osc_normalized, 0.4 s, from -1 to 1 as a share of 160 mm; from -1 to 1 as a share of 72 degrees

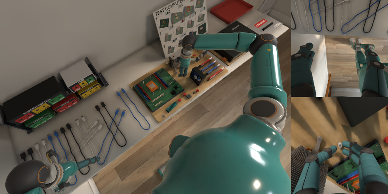R 484 -316 40, -5 3 -100, -82 57 5, 13, tips 0 -16 145, 12 14 147, -12 14 147. L 303 384 218, 0 0 -100, 0 -100 0, 126, tips 0 75 145, 12 -74 147, -12 -74 147. Base. Camera 165 144 795, 38 -21 -90, -58 -81 -5

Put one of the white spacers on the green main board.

[0.001, 0.001, -0.072, 0.000, 0.000, 0.000, 0.81, 0.000, 0.009, 0.002, 0.000, -0.014, 0.000, 0.000, -0.014, 0.000, 0.000, 0.000, 0.000, 0.000, 0.000, 0.000, -1.00, 0.000, 0.000, 0.000, 0.000, 0.000, 0.000, 0.000, 0.000, 0.000, 0.000, 0.000, 0.000]
